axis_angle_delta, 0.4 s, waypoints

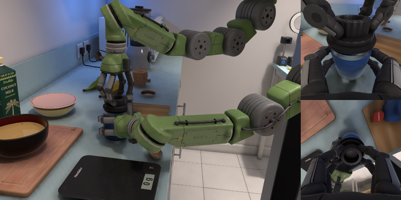R 651 0 129, 0 0 -100, -76 -65 0, 32, tips 19 -22 146, 18 25 146, -18 28 146, -18 -26 146. L 650 1 52, 25 -93 -28, -97 -26 -1, 76, tips 19 46 147, 18 -46 146, -18 -47 147, -18 48 147. Base. Camera 745 843 437, -22 -91 -34, -97 22 4

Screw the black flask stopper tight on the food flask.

right position: 0.0 0.0 0.1; rotation: -0.49 -0.72 0.50 0.1; gripper: 1.6; thumb: 0.0 1.6 -0.7; index: 0.0 -2.4 -0.9; middle: 0.0 -2.7 -1.0; ring: 0.0 2.6 -1.0
left position: 0.0 0.0 0.0; gripper: 6.1; thumb: 0.0 -3.1 -0.5; index: 0.0 4.8 -1.4; middle: 0.0 4.8 -1.3; ring: 0.0 -4.9 -1.3
base: 0.0 0.0 0.0
